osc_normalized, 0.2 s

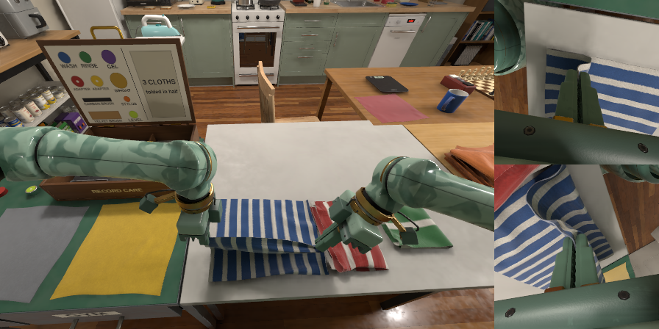R 359 -165 864, -14 46 -88, -95 19 25, 2. L 373 96 862, -15 0 -99, 99 -4 -15, 2. Base. Head 0 46. Camera 177 0 1303, 70 0 -72, 0 -100 0

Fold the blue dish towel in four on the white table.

[-0.002, 0.001, -0.018, 0.000, 0.000, 0.000, 1.00, 0.000, 0.000, -0.013, 0.000, 0.000, 0.000, 0.99, 0.000, 0.000, 0.000, 0.000, 0.000]
